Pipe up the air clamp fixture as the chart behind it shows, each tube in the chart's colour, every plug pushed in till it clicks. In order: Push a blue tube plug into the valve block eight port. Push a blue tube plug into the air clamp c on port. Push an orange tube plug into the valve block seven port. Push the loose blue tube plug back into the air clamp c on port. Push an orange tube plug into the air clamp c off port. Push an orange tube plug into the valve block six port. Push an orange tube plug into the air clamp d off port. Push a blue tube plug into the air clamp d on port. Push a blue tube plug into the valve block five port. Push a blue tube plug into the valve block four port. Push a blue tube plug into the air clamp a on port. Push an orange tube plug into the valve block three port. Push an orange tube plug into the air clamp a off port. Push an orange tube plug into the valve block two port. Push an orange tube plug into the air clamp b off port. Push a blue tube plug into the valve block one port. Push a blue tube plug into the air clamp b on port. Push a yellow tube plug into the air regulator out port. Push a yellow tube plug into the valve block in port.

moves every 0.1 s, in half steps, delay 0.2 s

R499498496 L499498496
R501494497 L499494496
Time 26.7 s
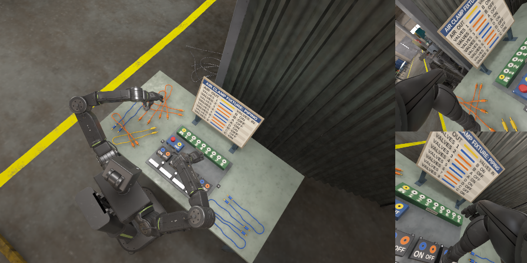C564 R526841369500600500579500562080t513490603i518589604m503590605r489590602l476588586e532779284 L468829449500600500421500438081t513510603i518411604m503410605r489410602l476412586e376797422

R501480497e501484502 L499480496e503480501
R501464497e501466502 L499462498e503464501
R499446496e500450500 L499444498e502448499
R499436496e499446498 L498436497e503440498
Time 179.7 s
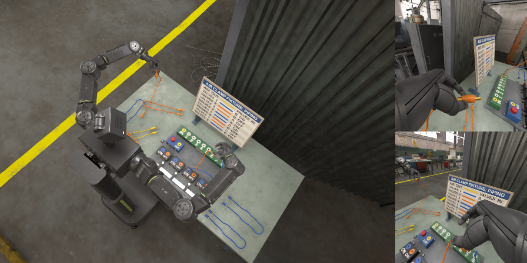C564 R553803372447582522538500592014t512521604i513558605m506536563r491534555l482533550e516786291 L465826506522571433405500468002t509471604i514452605m505462553r491464547l481465542e374804484

L493378491500482498500e495446489
L493378491500482498500
L493376491500484498500
L493376491500484500500
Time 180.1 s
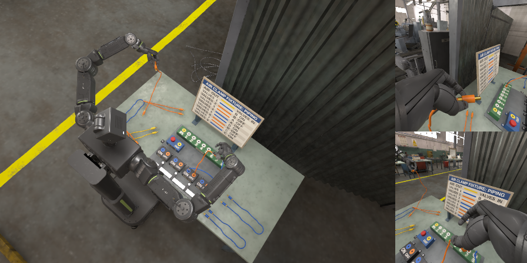C564 R553803372447582522538500592014t512521604i513558605m506536563r491534555l482533550e516787291 L465805505529571436409500458002t509471604i514452605m505462553r491464547l481465542e372795483

L495376491500482500500
L495376489500482500500e519438478
L493376489500482500500e523434475
L493376491500482500500e530436471
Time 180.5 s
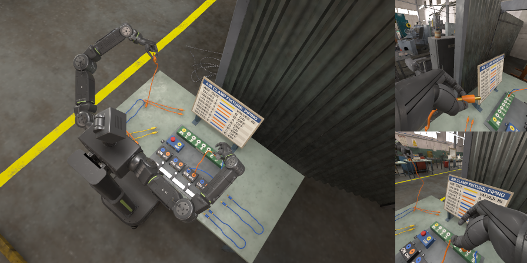C564 R553803372447582522538500592014t512521604i513558605m506536563r491534555l482533550e516787291 L465785504535571439414500450002t509471604i514452605m505462553r491464547l481465542e373786480

L493378491500482500500e536434468
L493378491500482498500
L495380489500482500500e548424451
L497394490500484500500e550412437
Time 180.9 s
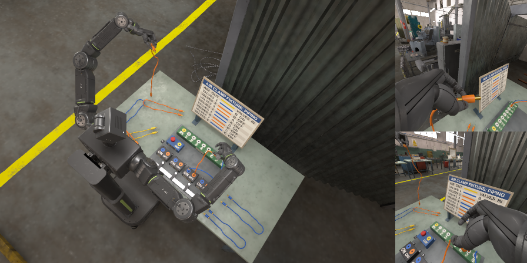C564 R553803372447582522538500592014t512521604i513558605m506536563r491534555l482533550e516787291 L464765503541571443419500441002t509471604i514452605m505462553r491464547l481465542e377775476

L495408489500486500500e549406421
L493428491502488498500e536426432
L491452495e521456456
Le510482481
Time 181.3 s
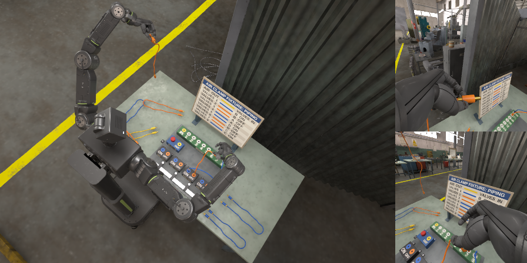C564 R553803372447582522538500592014t512521604i513558605m506536563r491534555l482533550e516787291 L465748502546571446425498434002t509471604i514451605m505462553r491464547l481465542e385762467

hold
hold
L496500500t509472487
L496498498
